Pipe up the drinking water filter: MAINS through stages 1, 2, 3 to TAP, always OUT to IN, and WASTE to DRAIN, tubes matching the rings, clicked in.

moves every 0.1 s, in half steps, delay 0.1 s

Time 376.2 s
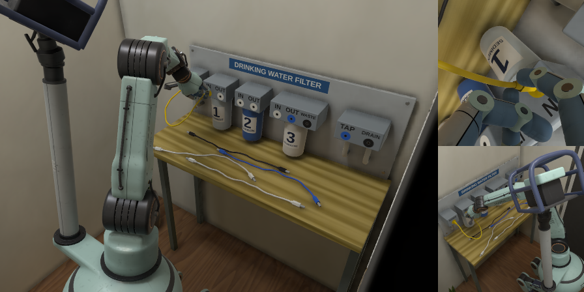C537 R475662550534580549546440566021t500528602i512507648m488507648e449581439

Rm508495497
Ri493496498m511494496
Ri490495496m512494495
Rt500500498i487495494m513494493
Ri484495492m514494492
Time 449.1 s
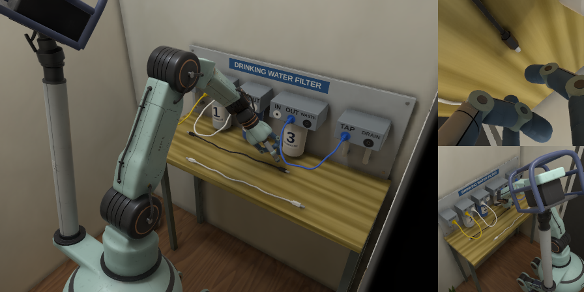C537 R544692490555582483578443475035t500528602i521512647m479512647e466588443

R526524518501518498500
R515518510501510498500
R505508506500504500500
hold
hold
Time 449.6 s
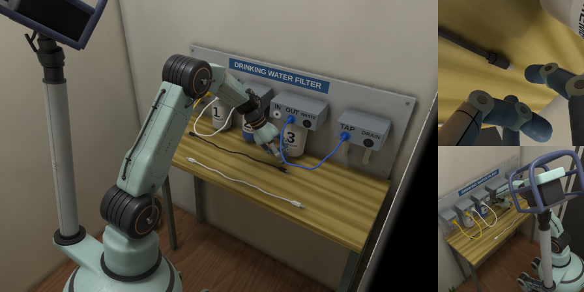C537 R549697493552582476575443466035t500528602i521512647m479512647e473596451

hold
R501516498501502498500
R502532497501506498500
R504540498500506500500
R503542500500506500500
R501536498
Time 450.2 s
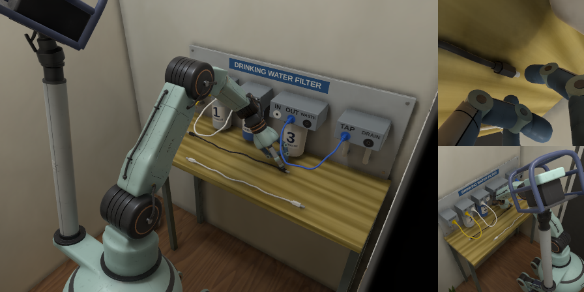C537 R549702493552582475573442463035t500528602i521512647m479512647e475599454

R500526500
R500514500
hold
hold
hold
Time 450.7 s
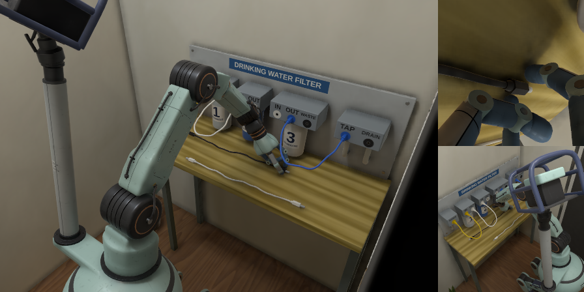C537 R550708493551582474573442462035t500528602i521512647m479512647e477602456

Ri492495500m508495500
Ri487492495m513492495
Ri486492494m514492494
Ri485491491m515491491
Ri485493491m515492491
Ri485494491m515493491
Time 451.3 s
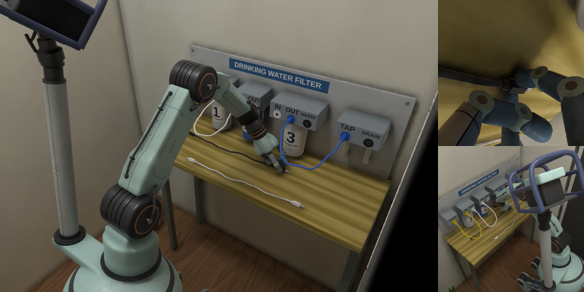C537 R550708493551582474572442462021t500528602i512505644m487506644e477602456

Ri485496492m515495492
Rt500500499
hold
hold
R489480495
R475458487500496500500
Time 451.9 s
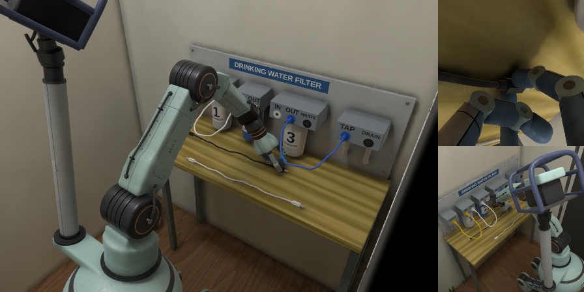C537 R549707493551582474572442462019t500528601i511503643m487504644e477602456

R457440475500490500500
R440432463500486500500
R432428457499482502500
R432430455499480502500
R440430453499480502500
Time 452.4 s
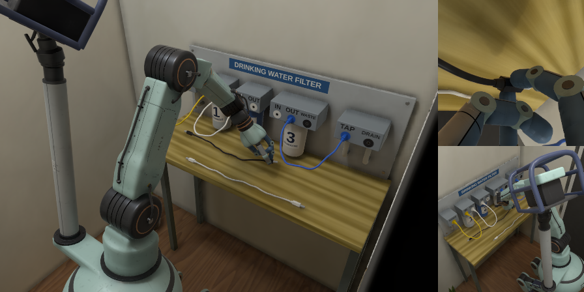C537 R535690484554582481577442472019t500528601i511502642m487503643e465587442

R448424452499478502500
R466416451499476502500
R489412453498476499500
R522412462498476499500
R552418471499474502500
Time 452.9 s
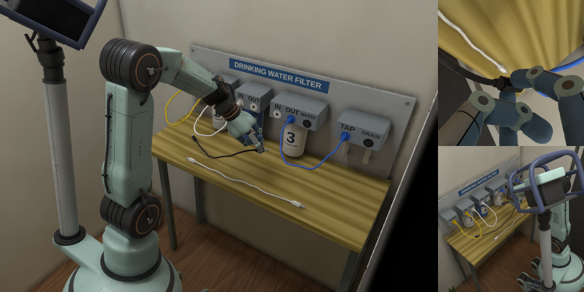C537 R526668472558582493581442489019t500528601i511502642m487503643e448574417

R576428482499472502500
R584438488498472499500
R591446493498472499500
R592454494498470499500
R598460493498468499500
